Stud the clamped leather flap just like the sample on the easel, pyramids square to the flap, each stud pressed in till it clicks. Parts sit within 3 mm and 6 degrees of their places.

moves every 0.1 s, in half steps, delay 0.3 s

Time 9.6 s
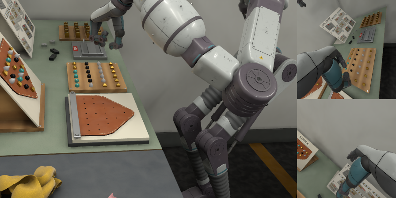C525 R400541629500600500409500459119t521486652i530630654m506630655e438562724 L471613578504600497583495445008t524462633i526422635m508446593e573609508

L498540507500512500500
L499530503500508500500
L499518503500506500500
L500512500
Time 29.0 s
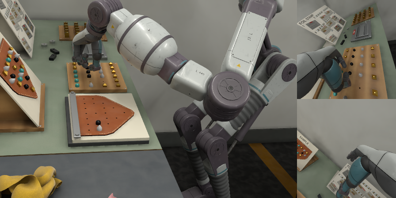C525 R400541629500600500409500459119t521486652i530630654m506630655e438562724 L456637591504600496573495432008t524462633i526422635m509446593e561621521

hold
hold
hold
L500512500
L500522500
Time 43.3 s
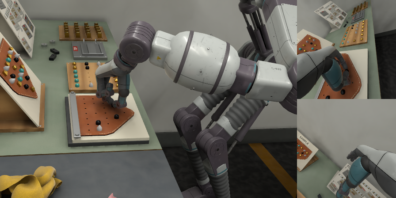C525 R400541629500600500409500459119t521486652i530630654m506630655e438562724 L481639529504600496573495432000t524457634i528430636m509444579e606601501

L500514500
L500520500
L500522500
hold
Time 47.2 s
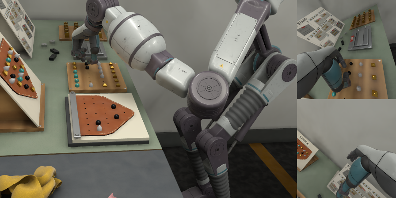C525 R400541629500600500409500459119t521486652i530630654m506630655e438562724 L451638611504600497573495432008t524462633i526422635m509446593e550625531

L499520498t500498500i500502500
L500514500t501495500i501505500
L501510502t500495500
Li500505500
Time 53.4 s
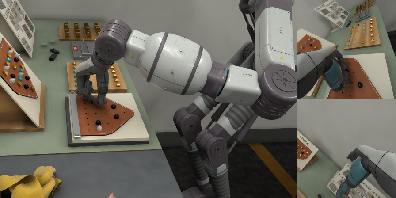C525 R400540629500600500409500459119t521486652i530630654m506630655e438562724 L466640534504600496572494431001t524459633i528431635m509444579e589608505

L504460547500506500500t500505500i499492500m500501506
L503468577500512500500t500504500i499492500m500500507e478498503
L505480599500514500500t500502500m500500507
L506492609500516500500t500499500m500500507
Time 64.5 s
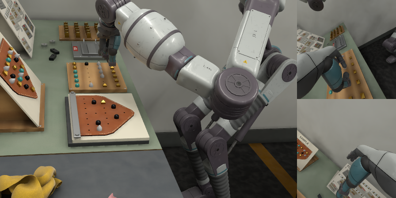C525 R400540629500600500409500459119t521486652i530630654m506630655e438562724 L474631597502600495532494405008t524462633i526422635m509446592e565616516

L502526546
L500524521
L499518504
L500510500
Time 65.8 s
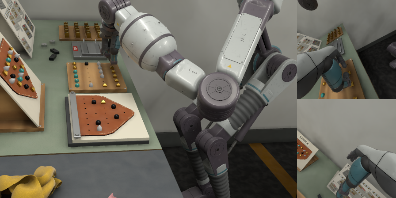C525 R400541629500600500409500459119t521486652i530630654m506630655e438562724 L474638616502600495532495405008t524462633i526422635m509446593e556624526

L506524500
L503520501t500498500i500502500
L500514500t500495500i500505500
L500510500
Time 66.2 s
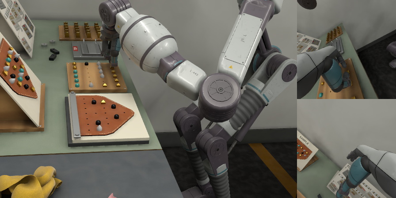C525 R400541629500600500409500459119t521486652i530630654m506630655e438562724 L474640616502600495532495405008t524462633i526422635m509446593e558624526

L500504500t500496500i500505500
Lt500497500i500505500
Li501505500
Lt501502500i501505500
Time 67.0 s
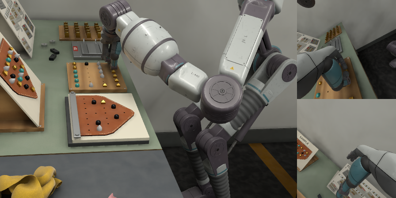C525 R400541629500600500409500459119t521486652i530630654m506630655e438562724 L474642616502600495532495405000t524457634i527430636m509446593e559625526

L500484500i500506497m500500496
L501468491t500493497m500500496
L504450474m500500496
L508448445m500500496
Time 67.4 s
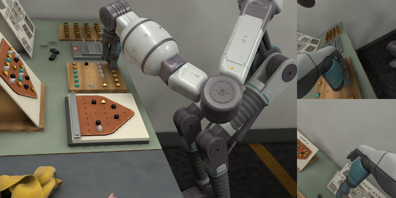C525 R400541629500600500409500459119t521486652i530630654m506630655e438562724 L474642616502600495532495405000t524457633i528429635m509446589e559625526

L514458416
L517476394i501507497m500500496
L520490387
L519498385
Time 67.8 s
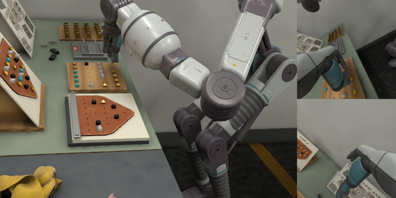C525 R399541629500600500409500459119t521486652i530630654m506630655e438562724 L475633609501600495532495405000t524457633i527429636m509446584e559621522

L520502387m500499498
L517502386
L517500386
L517500386
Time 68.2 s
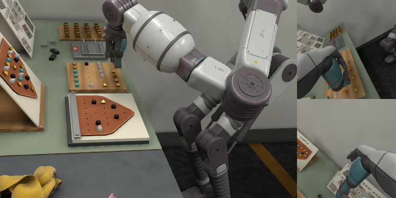C525 R400541629500600500409500459119t521486652i530630654m506630655e438562724 L479631587501600496532495405000t524457633i527429636m509446580e572614512

L520500387
L520500387
L520500387
L520500387
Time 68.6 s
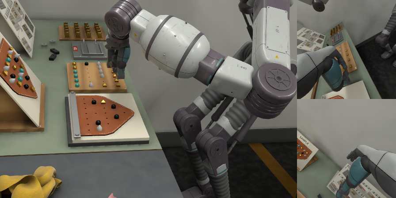C525 R400541629500600500409500459119t521486652i530630654m506630655e438562724 L483631564502600496532495405000t524457633i527430636m509445579e586607505

L517500386
L516504395498502501500
L515508405
L512514431e519480492
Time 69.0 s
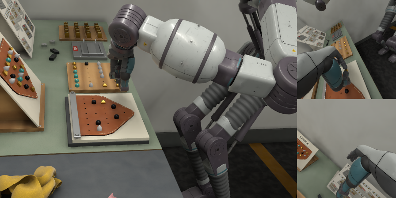C525 R400541629500600500409500459119t521486652i530630654m506630655e438562724 L487631541502600496531495405000t524457633i527430636m509445579e596600500

L507516460
L502516485
L501512496
L499506498
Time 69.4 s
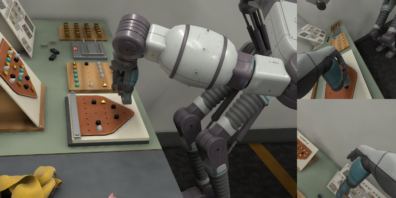C525 R400541629500600500409500459119t521486652i530630654m506630655e438562724 L490633525501600496531495405000t524457633i527430636m509445579e602596498

hold
L500502500
hold
hold
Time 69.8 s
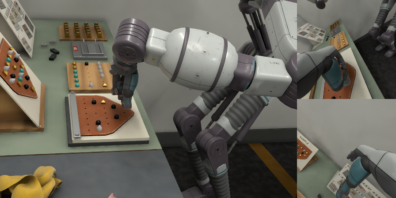C525 R400541629500600500409500459119t521486652i530630654m506630655e438562724 L490635523502600495531495405000t524457633i527430636m509445579e602596498

hold
L503508503
L504516505t501494498i501507496m500499499
L503518503
L500514500
L500510500
L500508500
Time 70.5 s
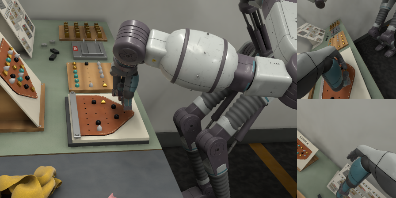C525 R400541629500600500409500459119t521486652i530630654m506630655e438562724 L490637524502600495531495405000t524457633i527430636m509445579e603596498

hold
L500502500
hold
hold
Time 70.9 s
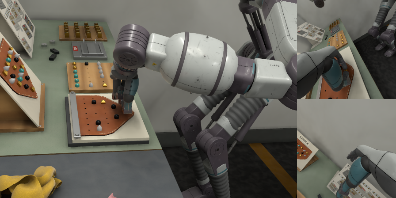C525 R400541629500600500409500459119t521486652i530630654m506630655e438562724 L490639524502600495531495405000t524458634i527430636m509444578e603597499

L500506500
L500514500
L500518500
L500520500
L500522500
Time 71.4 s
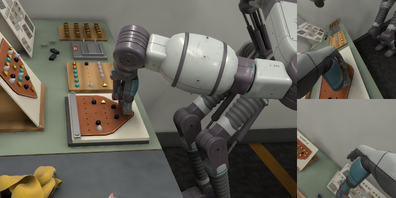C525 R400541629500600500409500459119t521486652i530630654m506630655e438562724 L490639524502600495531495405000t524458634i527430636m509444578e603597499

hold
hold
L502506499t501496499i501503499
L502494499t500500501i500501500
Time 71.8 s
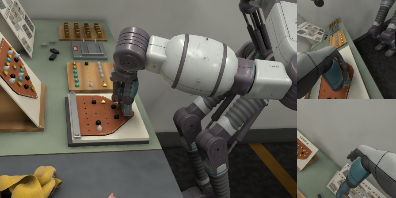C525 R400540629500600500409500459119t521486652i530630654m506630655e438562724 L490640524501600495531495405001t524458633i527430635m509444578e603597499

L500484500t500501500i500499500
L499474504
L497462524t500502500i500498500
L493460550t500505500i499493500m500501506
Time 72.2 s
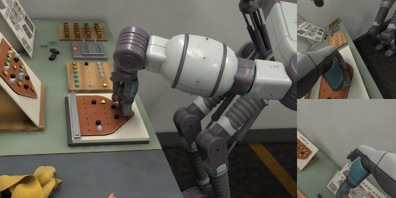C525 R400541629500600500409500459119t521486652i530630654m506630655e438562724 L490640524502600495531494405000t524458633i527430635m509444578e603597499

L486468582t501504500m500501507
L481482602t500502500i499495500m500500507
L479494613m500500508
L479498613t500499500m500500507
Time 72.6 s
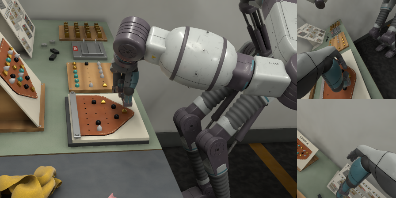C525 R400540629500600500409500459119t521486652i530630654m506630655e438562724 L490634528501600495531495405004t524460633i527427635m509445579e602597499

L480500613m500501506e452530519
L480500613502500499500e448530520
L481500615
L479500615
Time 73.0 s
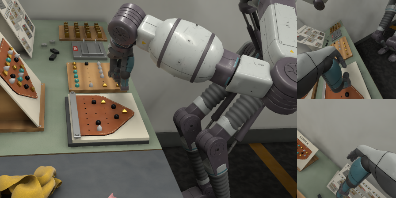C525 R400541629500600500409500459119t521486652i530630654m506630655e438562724 L486631549502600494531494405008t524462633i526422635m509445590e594602501

L479500613
L480500613
L481500615
L480502611
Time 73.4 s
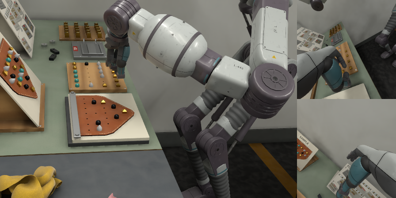C525 R400541629500600500409500459119t521486652i530630654m506630655e438562724 L482631569502600495531494405007t524462633i526422635m509446593e582609506

L483514600
L487524579
L492528549500498500500
L496526522
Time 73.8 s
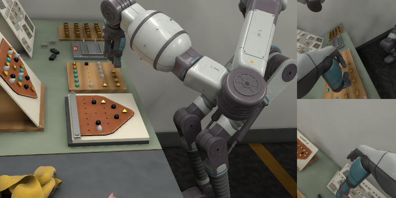C525 R400540629500600500409500459119t521486652i530630654m506630655e438562724 L478631595502600495531494405007t524462633i526422635m509446593e568616514

L499518504
L503510501503500501500
L500504500
L500502500
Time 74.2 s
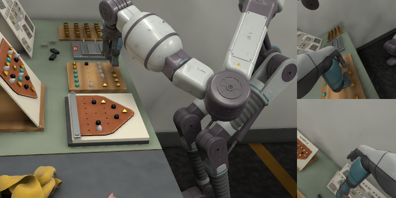C525 R400541629500600500409500459119t521486652i530630654m506630655e438562724 L475636606503600494532494405007t524462633i526422635m509446593e562620520

hold
hold
hold
L502510499
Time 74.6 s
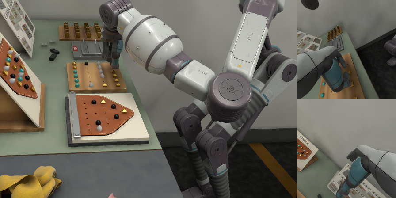C525 R400541629500600500409500459119t521486652i530630654m506630655e438562724 L476638606502600495532495405007t524462633i526422635m509446593e563621521

L506520498
L506524498
L502520499t500499500i500501500
L500514500t500495500i500505500
L500508500
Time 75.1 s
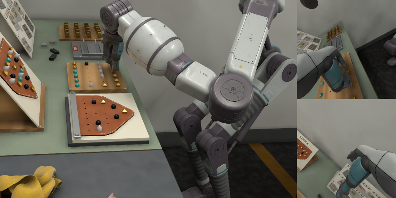C525 R400541629500600500409500459119t521486652i530630654m506630655e438562724 L476640606502600495532495405007t524462633i526422635m509446593e564622521

L500504500i500505500
Lt500497500i500505500
Lt500497500i500505500
Lt500497500i500505500
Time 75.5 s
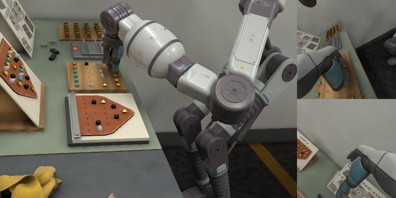C525 R400541629500600500409500459119t521486652i530630654m506630655e438562724 L476643606502600495532495405001t524458633i527427635m509446593e566623521

Lt500500499i500501499
Lt501497498i501503498m500500498
Lt501494496i501505496m500501496
L500494500t501494497
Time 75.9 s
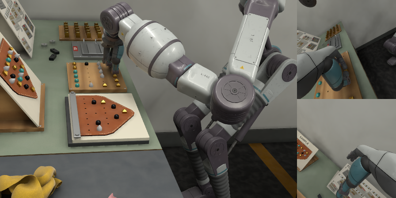C525 R400540629500600500409500459119t521486652i530630654m506630655e438562724 L476643606502600495532495405000t524457634i527430636m509446593e566623521

L500482500t501493497i501506497m500500496
L500464487m500500496
L502448466m500500496
L503448434m500500496
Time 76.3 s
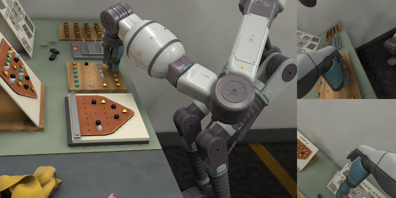C525 R400541629500600500409500459119t521486652i530630654m506630655e438562724 L476642606502600495532495405000t524457633i527430635m509447589e566623521

L502462405
L502482386i501507497m500500496
L504494377
L505498379
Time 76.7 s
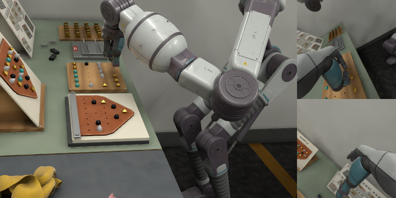C525 R400541629500600500409500459119t521486652i530630654m506630655e438562724 L477633598501600495532495405000t524457633i527429636m509447584e566618517

L505500379m500499498
L505500379
L504500377
L502500378498500501500m500498499
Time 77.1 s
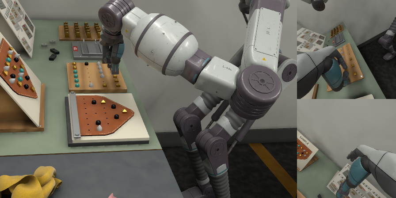C525 R400541629500600500409500459119t521486652i530630654m506630655e438562724 L478631574502600496532495405000t524457633i527430636m509447581e577611509

L502500378
L505500379
L505500379
L505500379
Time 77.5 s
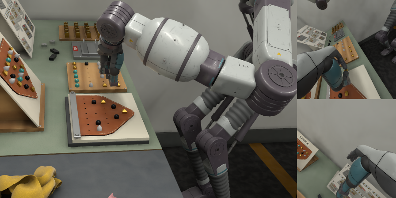C525 R400541629500600500409500459119t521486652i530630654m506630655e438562724 L478631549501600496531496405000t524457633i527430636m509445579e586604503

L505500379e508472485
L504502386e504472486
L504506396
L502514424
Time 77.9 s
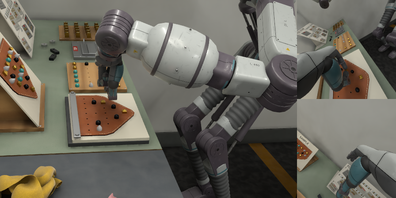C525 R400541629500600500409500459119t521486652i530630654m506630655e438562724 L480631525502600496531496405000t524457633i527430636m509444579e590600500

L500518454
L499518482
L499512496
L500506500
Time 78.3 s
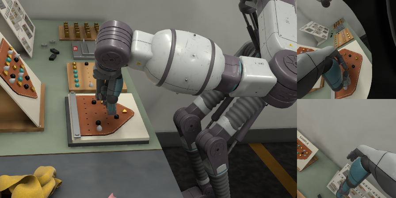C525 R400541629500600500409500459119t521486652i530630654m506630655e438562724 L480633506502600496532496405000t524457633i527430636m509444579e591596498

L500502500
hold
hold
hold
hold
